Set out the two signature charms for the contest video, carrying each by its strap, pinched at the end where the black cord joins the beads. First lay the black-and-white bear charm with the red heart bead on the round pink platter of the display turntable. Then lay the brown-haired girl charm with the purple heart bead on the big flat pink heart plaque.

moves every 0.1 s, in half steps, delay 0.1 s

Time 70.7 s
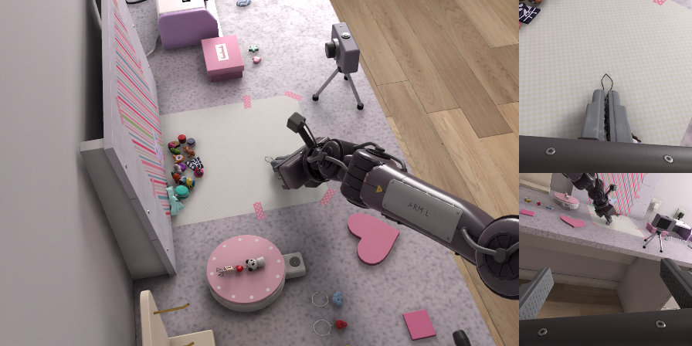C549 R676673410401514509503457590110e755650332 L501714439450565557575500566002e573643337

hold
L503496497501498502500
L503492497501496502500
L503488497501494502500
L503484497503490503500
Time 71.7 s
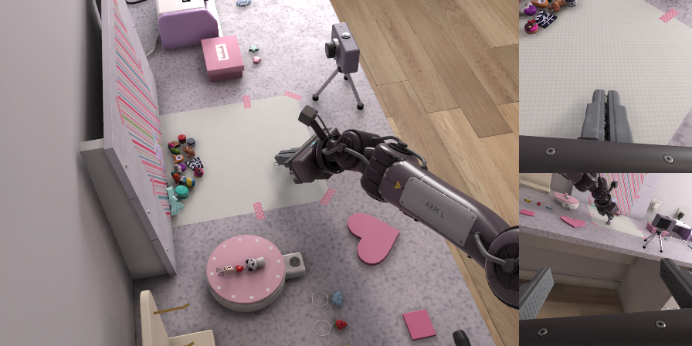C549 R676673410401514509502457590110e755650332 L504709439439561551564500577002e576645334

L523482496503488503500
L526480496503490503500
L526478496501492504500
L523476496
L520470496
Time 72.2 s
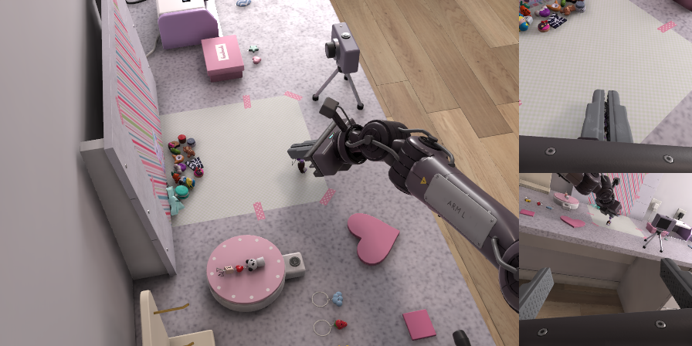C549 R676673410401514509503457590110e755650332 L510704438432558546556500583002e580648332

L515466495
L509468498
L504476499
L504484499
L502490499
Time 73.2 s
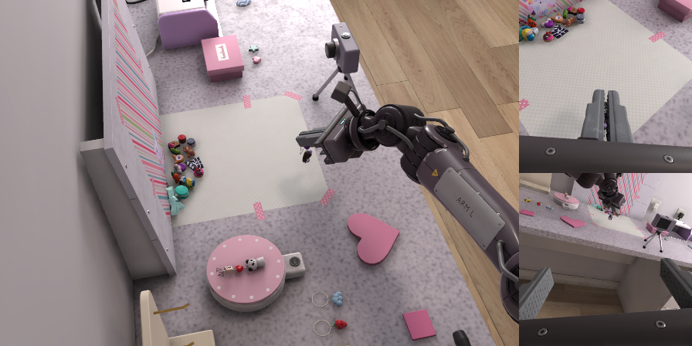C549 R676673410401514509503457590110e755650332 L513696437432558545555500583002e579647329

hold
hold
hold
hold
hold
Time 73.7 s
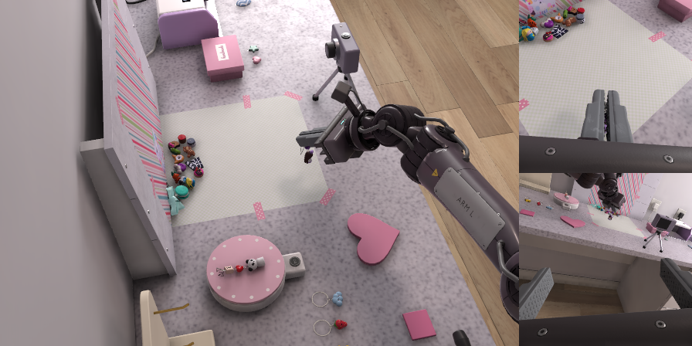C549 R676673410401514509503457590110e755650332 L513696437432557545555500583002e579647329

hold
hold
hold
hold
hold
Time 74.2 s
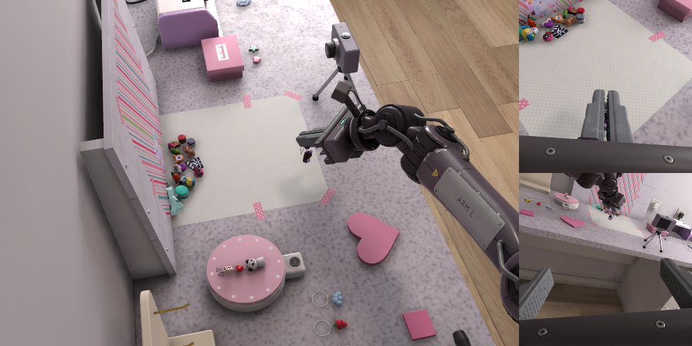C549 R676673410401514509503457590110e755650332 L513696437432557545555500583002e579647329

hold
hold
hold
L505498493
L511498488500502500500
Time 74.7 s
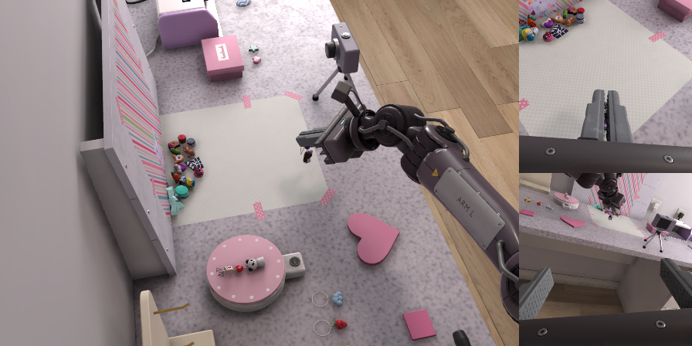C549 R676673410401514509503457590110e755650332 L513696437432557545555500583002e579647329

L520498477500504500500
L527500467501504502500e510504460
L535500454501506502500e514502446
L545502445500508500500
L553502439501510502500
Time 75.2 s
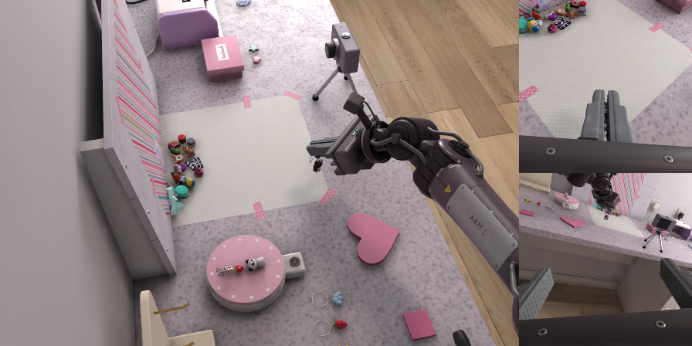C549 R676673410401514509502457590110e755650332 L519696430433557548558500581002e580648319

L555504435501512502500
L556504433501512502500
L556504433501510502500e516476426
L556504433501510502500e520474431
L556504433501510502500
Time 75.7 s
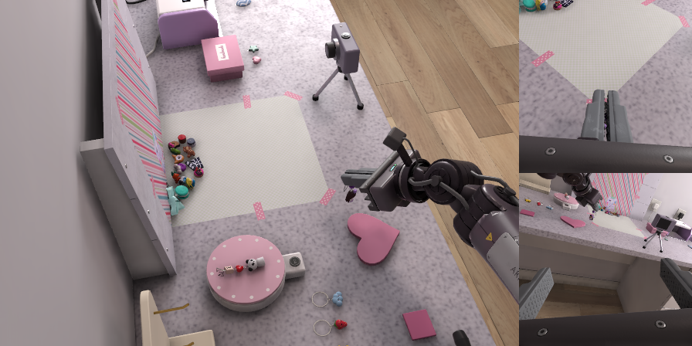C549 R676673410401514509503457590110e755650332 L534697413438556555566500575002e583642298

L553504436501510502500
L547504441500510500500
L539504451500508500500
L530506461500506500500
L520508475500506500500
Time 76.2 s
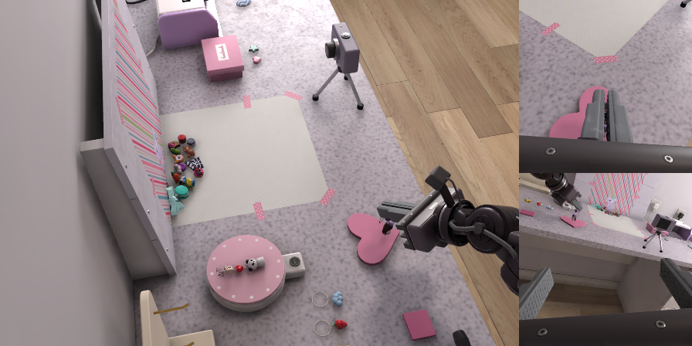C549 R676673410401514509503457590110e755650332 L547698396443555561573500569002e586633282

L511510485499504498500
L496512498
L487512509497500497500
L480514514
L480514517
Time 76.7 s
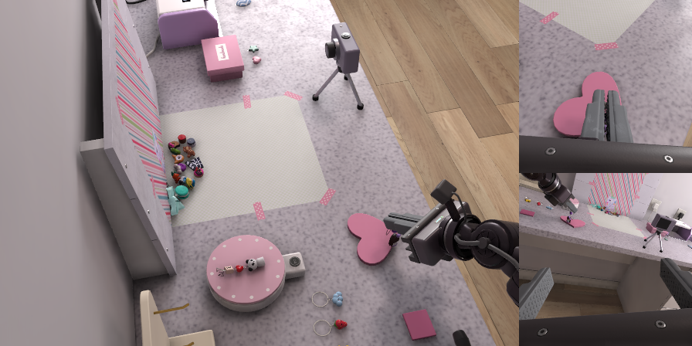C549 R676673410401514509503457590110e755650332 L548702394445557562575500567002e585631281

L479512515
L480508517
L480506514
L482506513
L482506516
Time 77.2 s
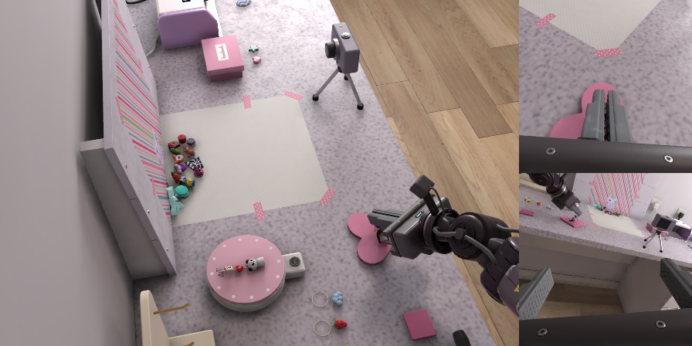C549 R676673410401514509503457590110e755650332 L542705399446557561575500566002e583634286

L483508514
L482510513e500512516
L484510511
L488508510
L492506507500500500516
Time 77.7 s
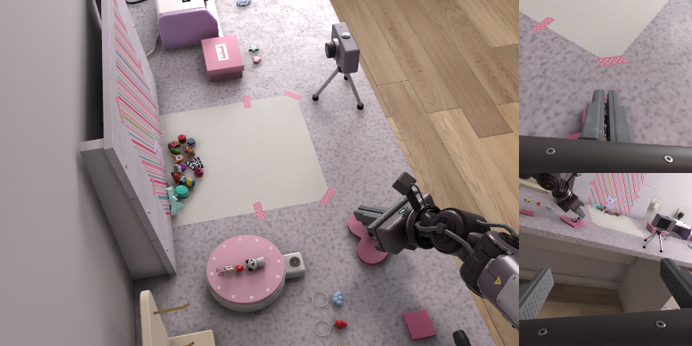C549 R676673410401514509503457590110e755650332 L537708403446557561575500566002e582637290

L497504503
hold
hold
hold
hold
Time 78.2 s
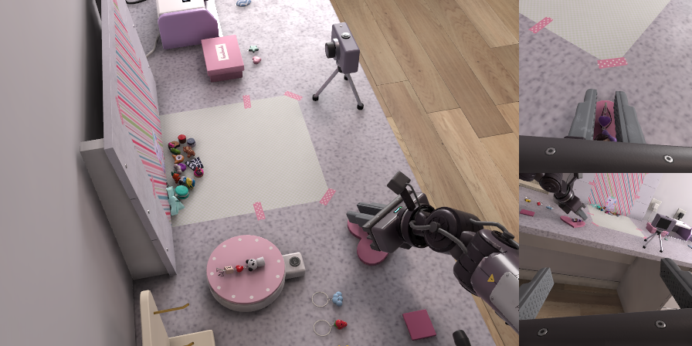C549 R676673410401514509503457590110e755650332 L536709404446557561575500566018e582638291

hold
hold
L503488497500500500504
L508476493500500500515
L512458487499500498500
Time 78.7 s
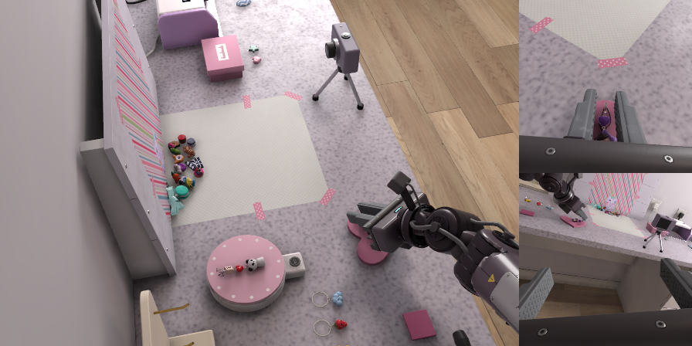C549 R676673410401514509503457590110e755650332 L536708404446557561575500566018e582637291

L518442482499500498527
L522430476497500500500
L523424472496500498510e500462457
L523426475497500497500e505462459
L520434477497500497504e504466468
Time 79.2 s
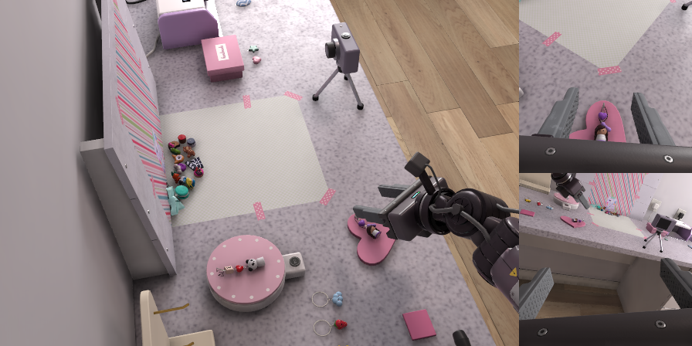C549 R676673410401514509503457590110e755650332 L541693398447560560575500566056e580629282

L514452483
L509472489499500498500
L506488495
L502494499
hold
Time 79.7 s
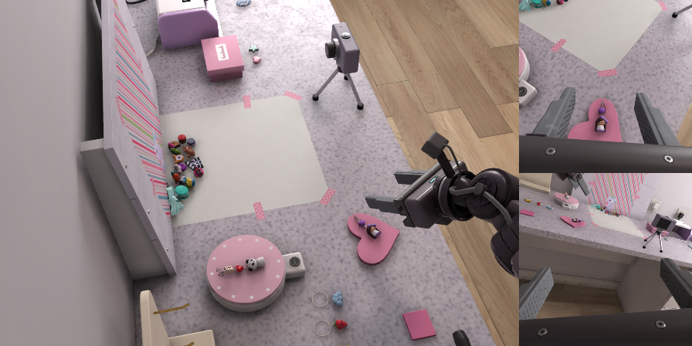C549 R676673410401514509503457590110e755650332 L544682395448562559575500566060e581623276

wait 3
L500500497
hold
L503500497
L503500497
hold
hold
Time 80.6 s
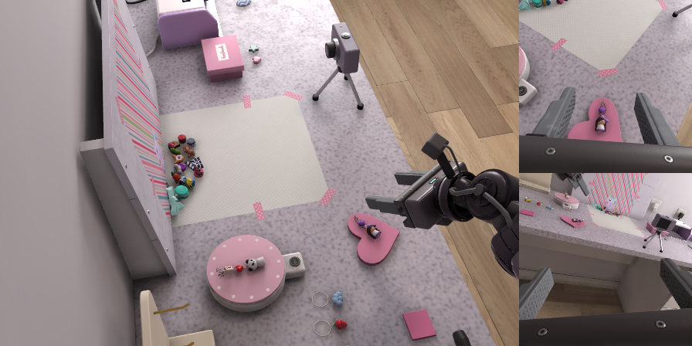C549 R676673410401514509503457590110e755650332 L544682395448562559575500566060e581623276

hold
hold
hold
hold
hold
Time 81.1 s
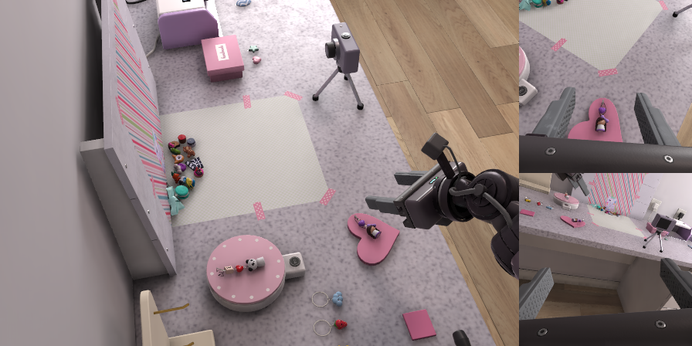C549 R676673410401514509503457590110e755650332 L544682395448562559575500566060e581623276

hold
hold
hold
hold
hold
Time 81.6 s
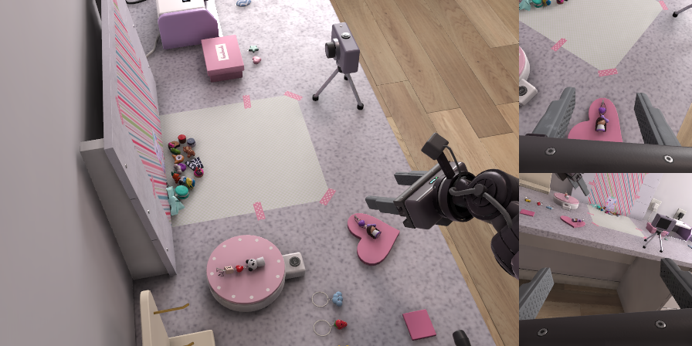C549 R676673410401514509503457590110e755650332 L544682395448562559575500566060e581623276

done
